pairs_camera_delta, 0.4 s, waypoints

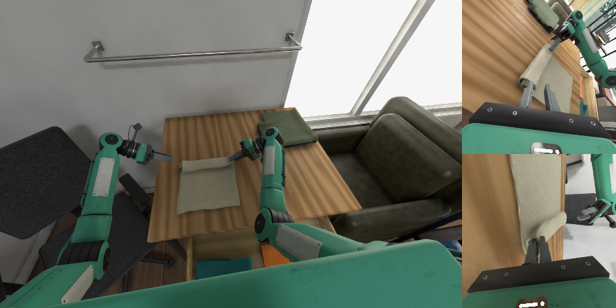R 5 24 827, -85 44 29, -49 -44 -75, 5. L -262 17 754, 85 24 47, 40 29 -87, 24. Base. Head -9 49. Camera 1475, 0 -66 -75

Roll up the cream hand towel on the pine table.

R: position x=+0 y=+0 z=+0 rotation rx=+0.1 ry=+0.0 rz=+0.0 grip=-5 | L: position x=+1 y=-1 z=+0 rotation rx=-43.1 ry=-12.5 rz=-24.3 | base forward=+0 left=+0 turn_left=+0.0 | head pan=+0.1 tilt=-0.1
